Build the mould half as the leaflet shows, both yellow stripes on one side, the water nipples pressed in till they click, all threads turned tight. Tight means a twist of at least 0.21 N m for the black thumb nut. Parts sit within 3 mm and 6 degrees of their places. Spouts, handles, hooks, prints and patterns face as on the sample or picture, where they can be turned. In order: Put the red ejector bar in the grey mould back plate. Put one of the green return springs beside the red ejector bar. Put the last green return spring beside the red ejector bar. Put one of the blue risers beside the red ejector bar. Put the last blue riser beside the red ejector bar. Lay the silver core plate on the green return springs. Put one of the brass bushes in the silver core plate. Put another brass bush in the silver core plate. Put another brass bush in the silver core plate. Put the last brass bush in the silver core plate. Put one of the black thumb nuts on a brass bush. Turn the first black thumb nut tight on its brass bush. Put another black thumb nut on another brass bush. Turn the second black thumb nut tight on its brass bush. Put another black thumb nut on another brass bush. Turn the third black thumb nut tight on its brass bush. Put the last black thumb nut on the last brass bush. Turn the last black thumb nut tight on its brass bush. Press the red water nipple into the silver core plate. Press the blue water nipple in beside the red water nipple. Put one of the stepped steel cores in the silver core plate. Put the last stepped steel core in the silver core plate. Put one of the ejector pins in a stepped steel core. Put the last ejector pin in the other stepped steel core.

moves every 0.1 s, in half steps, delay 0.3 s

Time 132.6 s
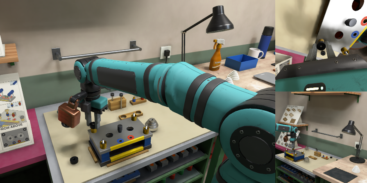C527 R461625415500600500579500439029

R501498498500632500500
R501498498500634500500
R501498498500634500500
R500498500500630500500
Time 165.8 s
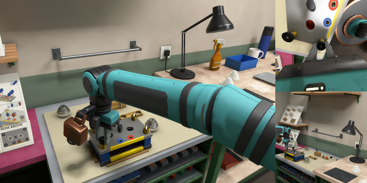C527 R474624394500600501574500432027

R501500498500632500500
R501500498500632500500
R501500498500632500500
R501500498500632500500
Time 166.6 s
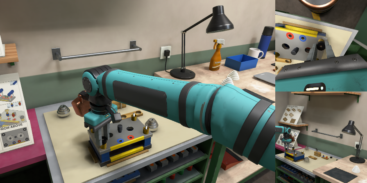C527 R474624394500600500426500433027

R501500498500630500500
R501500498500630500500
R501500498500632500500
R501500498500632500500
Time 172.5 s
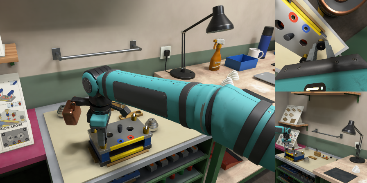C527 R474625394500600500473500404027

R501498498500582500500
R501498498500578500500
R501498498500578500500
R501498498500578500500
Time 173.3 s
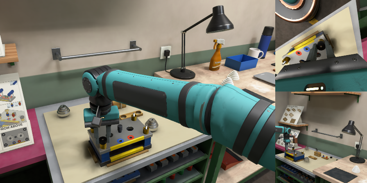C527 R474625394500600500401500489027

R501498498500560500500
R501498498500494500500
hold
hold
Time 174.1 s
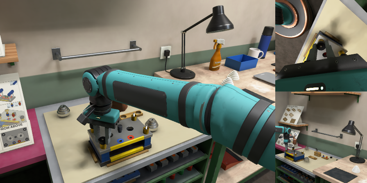C527 R474625394500600500404500528027

R501498498500524500500
R501498498500538500500
R501498498500542500500
R501498498500534500500
hold
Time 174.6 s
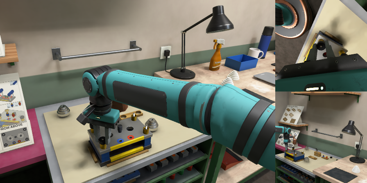C527 R474625394500600500406500535027

hold
hold
R501498498500504500513
hold
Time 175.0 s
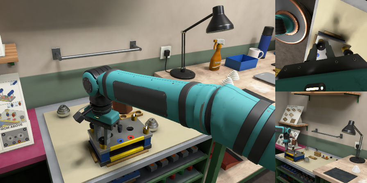C527 R474625394500600500413500550027

hold
hold
hold
R503484499
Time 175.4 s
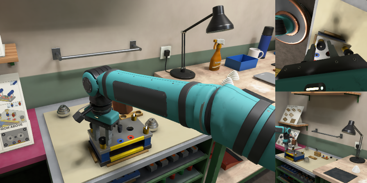C527 R474625394500600500414500551040

R504468502500500500510
R516456527502490501500
R532458564502478501500
R548464595500468500500
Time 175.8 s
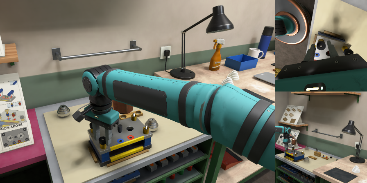C527 R474623394500600500414500551050

R559470611500462500500
R562478617500458500500
R562486619500454500500
R556500617501454498500
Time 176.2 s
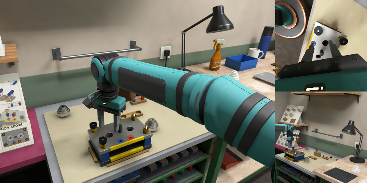C527 R481616408500600500407500536050

R553512613503452499500
R550520607503452499500
R549524604503452499500
R547526603503454499500
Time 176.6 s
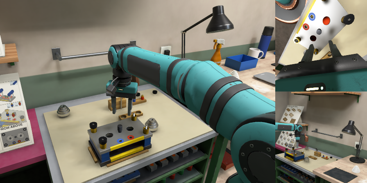C527 R491615429500600499400500508050

R547528603500454500500
R545526603500452500500
R545528603500452500500
R545526603503454499500
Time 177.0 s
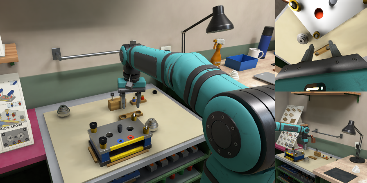C527 R499620448500600500402500479050

R546526601503454499500
R543526602503454499500
R543526602500454500500
R545526603500454500500
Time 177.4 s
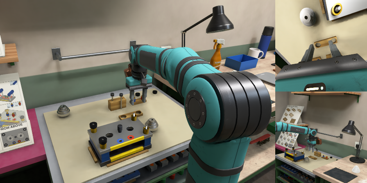C527 R507625467500600500413500451050

R547526603500454500500
R547524608502462501500
R546520614502472501500
R547514621503494499500
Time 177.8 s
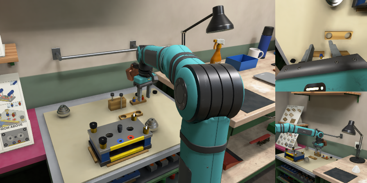C527 R515631486500600499431499428050

R546508623501514498500
R544502620501532498500
R540496613500542500500
R538494608503546499500
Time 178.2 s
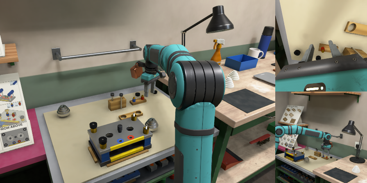C527 R524634508500600500437500423050

R536496603503544499500
R528512582501534498500
R521530554500524500500
R510534527
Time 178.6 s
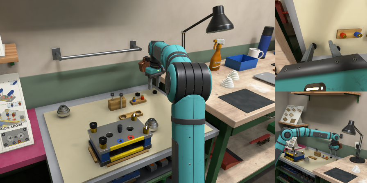C527 R531634529500600500418500442050

R503522508
R500510500
hold
hold
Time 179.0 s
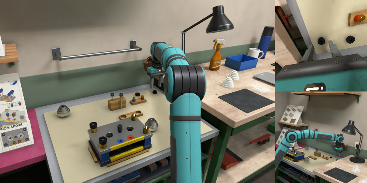C527 R533639536500600499413500451050

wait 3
R500494496
hold
hold
R499496497
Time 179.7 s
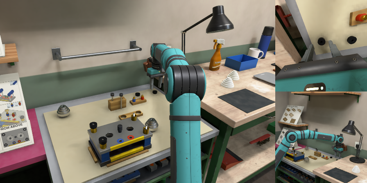C527 R533640536500600500413500451050

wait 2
R499506497
R499516497
R501530498
R501536498
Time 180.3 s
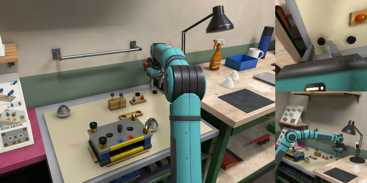C527 R533640536500600500413500451050

R501532498
R499522497
hold
hold
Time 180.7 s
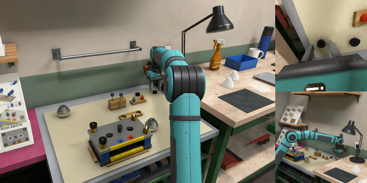C527 R533646536500600499413500451050

hold
R502498496500500500460
R502498496500500500460
R501498498500500500460
R499496497500500500490
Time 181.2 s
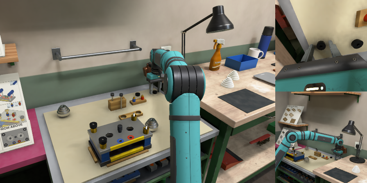C527 R533648536500600500413500451050

R499496497500500500490
R499496497502500501490
hold
hold
hold
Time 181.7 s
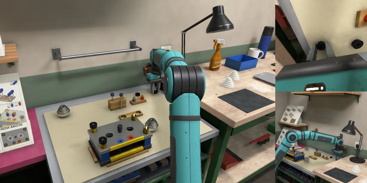C527 R533648536500600499413500451029

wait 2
R501480498
R500464491500496500500
R495450458500476500500
R486448421501452498500
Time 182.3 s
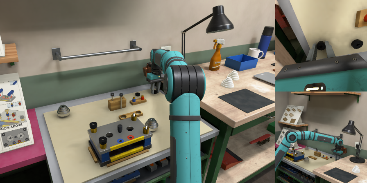C527 R533647536500600500413500451029

R482452388501432498500
R479460374500422500500
R481468370499418502500
R479470369497418501500
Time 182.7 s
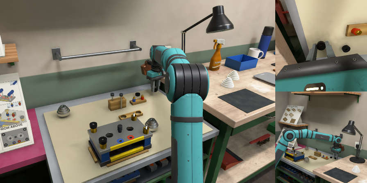C527 R531639525500600501428501431029

R478470368498418499500
R478470368500416500500
R478470366499416502500
R480468367499418502500
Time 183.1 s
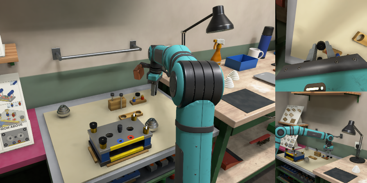C527 R527634502500600500471500404029

R478468366498418499500
R478470368498418499500
R478470368498416499500
R478470368497416501500
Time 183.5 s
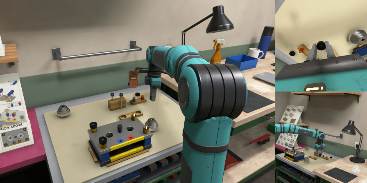C527 R523629478500600501523501403029

R478468366497416501500
R478470366497418501500
R478470366500418500500
R479470369500418500500
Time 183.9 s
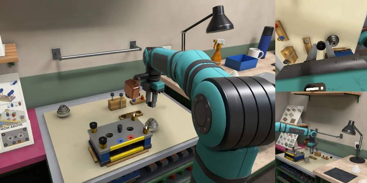C527 R519624455500600500569500428029

R478472371500418500500
R480476378498422499500
R483486399498436499500
R489494424497452501500
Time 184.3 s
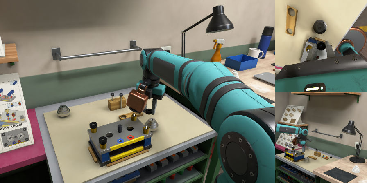C527 R515619431500600501596500472029

R494502455497472501500
R497504479
R499504493500496500500
hold
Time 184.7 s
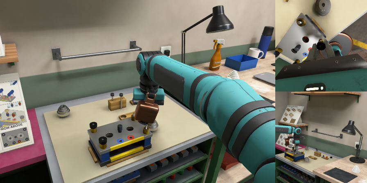C527 R513618416500600500600500505029

hold
hold
hold
hold
R503498499
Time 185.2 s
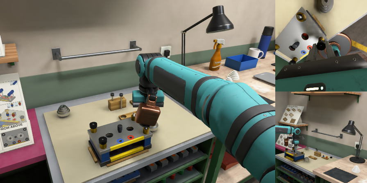C527 R513619415500600500600500507029

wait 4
R503502499
R503506499
R500508500
R500508500
R501508498
R501510498
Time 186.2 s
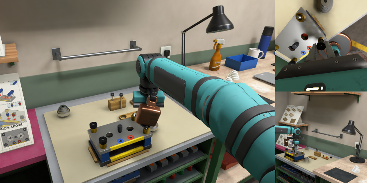C527 R513620416500600500600500507029

R501510498
R501510498
R503508499
R503506499
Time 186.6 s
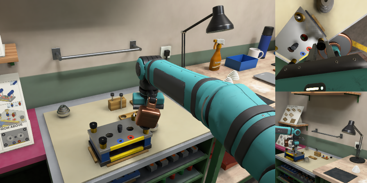C527 R513622416500600500600500507029

hold
hold
R501504498500546500500
R501504498500592500500
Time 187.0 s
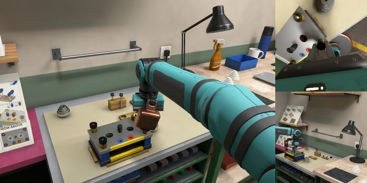C527 R513623416500600500600500507029

R501504498500624500500
R501504498500632500500
R501504498500632500500
R501504498500632500500
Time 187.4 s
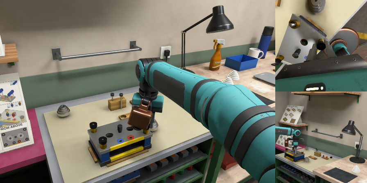C527 R513623416500600500593500463029

R501504498500632500500
R501504498500634500500
R501504498500634500500
R501504498500634500500
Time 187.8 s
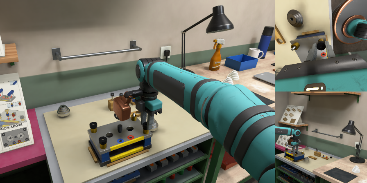C527 R513623416500600500536500407029

R501504498500632500500
R501504498500632500500
R501504498500632500500
R501504498500634500500
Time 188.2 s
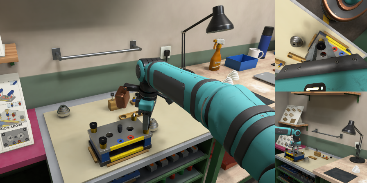C527 R513623416500600500455500410029

R501504498500634500500
R501504498500634500500
R501504498500632500500
R501504498500632500500
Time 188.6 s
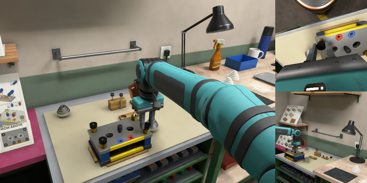C527 R513623416500600500404500472029

R501504498500632500500
R501504498500634500500
R501504498500634500500
R501504498500632500500
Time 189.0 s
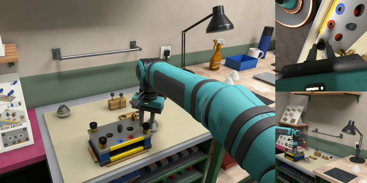C527 R513623416500600500414500552029

R501504498500632500500
R501504498500632500500
R501504498500634500500
R501504498500634500500
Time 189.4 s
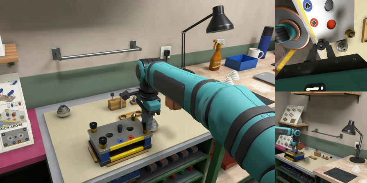C527 R513623416500600500480500598029

R503504499500634500500
R503504499500624500512
R501504498500586500500
R501502498500544500500
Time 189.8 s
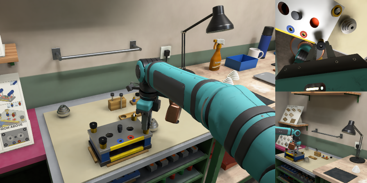C527 R513623416500600500559500581029

hold
R503496499500494500500
R501498498500454500500
R501498498500410500500
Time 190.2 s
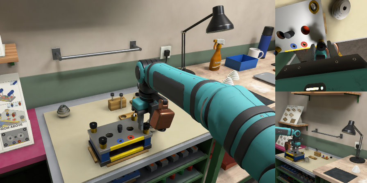C527 R513624416500600500585500552041

R501498498500382500500
R501498498500372500500
R501498498500370500500
R501498498500370500500
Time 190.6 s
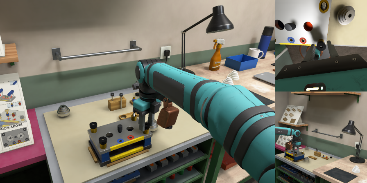C527 R513624416500600500555500584041

R501498498500370500500
R501498498500370500500
R501498498500370500500
R501498498500370500500
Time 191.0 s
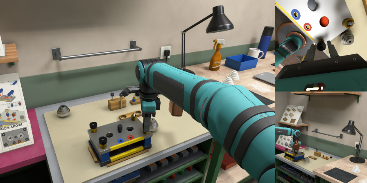C527 R513624416500600500476500597041

R501496498500370500500
R503496499502372501500
R503498499501372503500
R503498499499370502500
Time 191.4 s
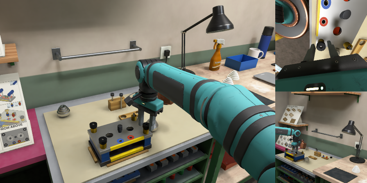C527 R513624416501600500413501549041

R501498498500370500500
R501498498500370500500
R502498496500370500500
R503498499500370500500
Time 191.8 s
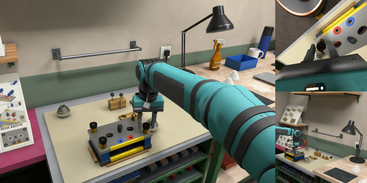C527 R513624416500600500405500470041

R503498499499372502500
R501498498499372502500
R501498498499370502500
R501498498500370500500
